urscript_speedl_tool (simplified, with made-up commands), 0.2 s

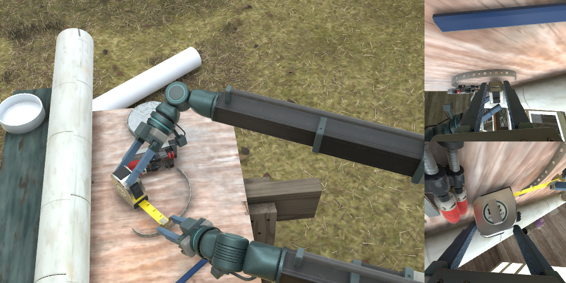R -220 999 721, -56 45 -70, 48 -51 -72, 74. L -106 1027 594, -58 57 58, -70 1 -71, 33. Camera 1070, 0 77 64, 100 0 0

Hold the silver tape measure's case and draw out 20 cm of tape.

right: speedl(in_tool([0.003, 0.005, 0.001, 0.09, -0.06, -0.14]), a=5)
right: rq_move(27)
left: speedl(in_tool([0.092, 0.006, -0.138, 0.00, 0.00, 0.00]), a=5)
left: rq_move(255)
